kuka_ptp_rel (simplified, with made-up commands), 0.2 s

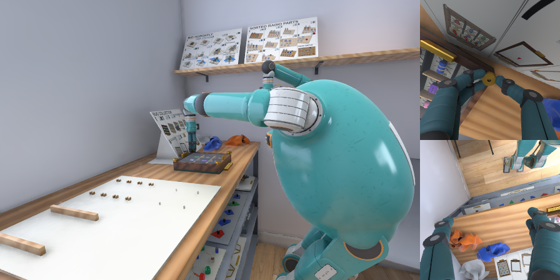R joints 143 116 -84 129 124 -110 -42, 291 -359 245, 0 0 -100, 0 100 0, 126, tips 0 -75 146, 12 74 147, -12 74 147. L joints 119 13 -80 34 -83 89 -4, 610 -63 61, 0 -1 -100, 64 -77 1, 16, tips 0 17 145, 12 -16 146, -12 -16 146. Torso joints 415. Base. Camera -43 822 299, 51 -84 -17, -86 -52 -3

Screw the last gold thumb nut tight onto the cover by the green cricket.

L: PTP_REL {A1 -0.08, A2 -0.36, A3 0.48, A4 -0.67, A5 -0.25, A6 0.39, A7 -23.12}
L: GRIP(1.7)
